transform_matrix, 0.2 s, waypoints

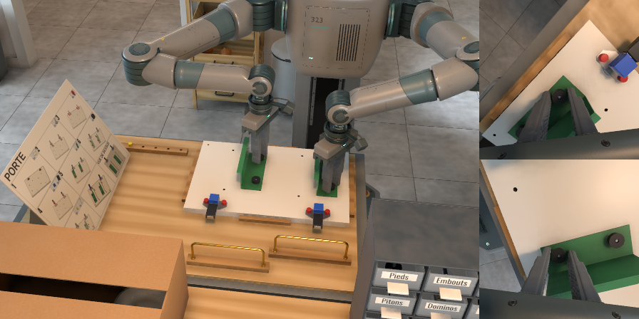R 427 -194 852, 0 0 -100, 91 -41 0, 30. L 527 17 852, 0 1 -100, 79 -62 -1, 30. Base. Camera 1725 -68 1935, -76 -11 -65, -13 99 -1
right matrix: 0.412 0.911 0.001 0.427 0.911 -0.412 0.000 -0.194 0.000 0.001 -1.000 0.852; gripper: 0.030
left matrix: 0.617 0.787 -0.001 0.527 0.787 -0.617 0.009 0.017 0.006 -0.006 -1.000 0.852; gripper: 0.030
base: 0.000 0.000 0.000

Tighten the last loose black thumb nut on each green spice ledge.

right matrix: -0.211 0.978 0.000 0.428 0.978 0.211 0.002 -0.194 0.002 0.000 -1.000 0.852
left matrix: 0.023 1.000 -0.004 0.527 1.000 -0.023 0.003 0.017 0.003 -0.004 -1.000 0.852
